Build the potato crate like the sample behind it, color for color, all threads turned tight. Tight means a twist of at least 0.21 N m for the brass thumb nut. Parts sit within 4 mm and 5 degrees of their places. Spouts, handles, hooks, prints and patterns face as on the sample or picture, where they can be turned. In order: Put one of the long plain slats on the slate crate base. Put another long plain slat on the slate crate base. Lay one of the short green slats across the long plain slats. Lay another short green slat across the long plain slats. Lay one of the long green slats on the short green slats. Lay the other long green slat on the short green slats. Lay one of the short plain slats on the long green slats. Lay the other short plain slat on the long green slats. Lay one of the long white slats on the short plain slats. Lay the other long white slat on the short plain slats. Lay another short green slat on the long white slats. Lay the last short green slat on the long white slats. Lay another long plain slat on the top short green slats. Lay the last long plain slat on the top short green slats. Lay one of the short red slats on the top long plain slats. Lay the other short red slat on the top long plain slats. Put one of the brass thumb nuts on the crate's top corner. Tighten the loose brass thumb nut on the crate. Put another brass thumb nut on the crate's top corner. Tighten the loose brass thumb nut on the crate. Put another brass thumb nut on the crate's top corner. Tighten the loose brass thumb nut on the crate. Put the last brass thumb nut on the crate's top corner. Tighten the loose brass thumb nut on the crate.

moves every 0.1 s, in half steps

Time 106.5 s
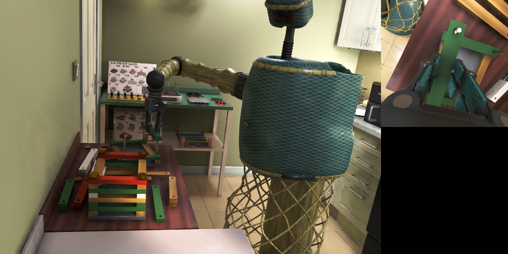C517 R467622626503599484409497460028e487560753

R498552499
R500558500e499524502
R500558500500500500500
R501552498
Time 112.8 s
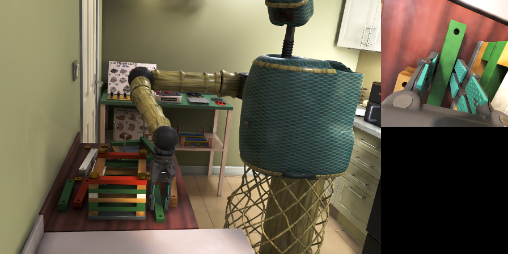C517 R484652514497598482402494483036e449565635

hold
R500500500
hold
hold
hold
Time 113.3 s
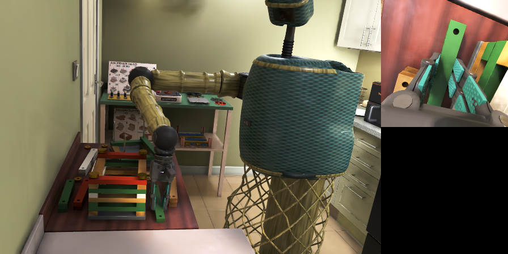C517 R484652514497598482402494483028e449565635

R502486501
R502470501
R500448500e500478504
R500428500e500466513
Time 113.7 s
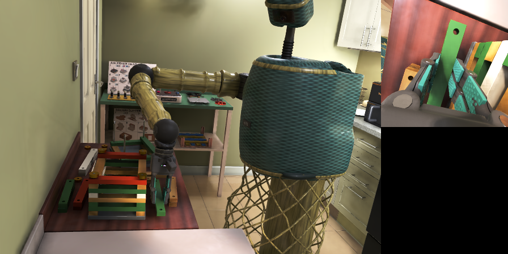C517 R484644514497598482402494483028e449562636

R497408503e501450515
R495396507e502442518
R494394511e503442520
R493396514e504446525
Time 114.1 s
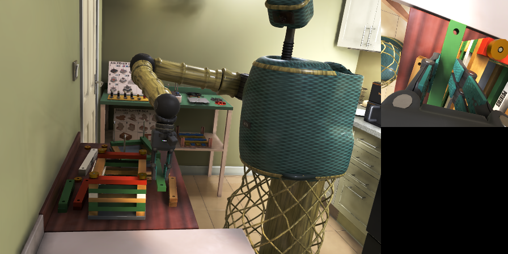C517 R483622516497598482402494483028e450550640

R485398522500498500500e503452531
R479404533500496500500
R468422552500496500500
R458444567502496501500
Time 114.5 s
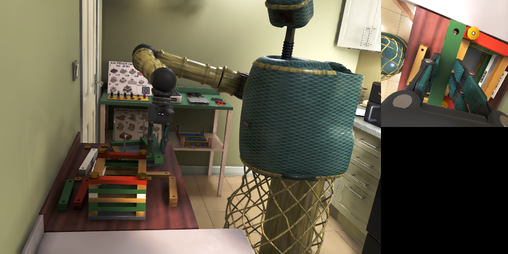C517 R478603526497598481402493481028e450540651

R451472580503494499500
R446496587501494498500e498516597
R443506590500494500500e500524603
R445508590502492501500e505518600
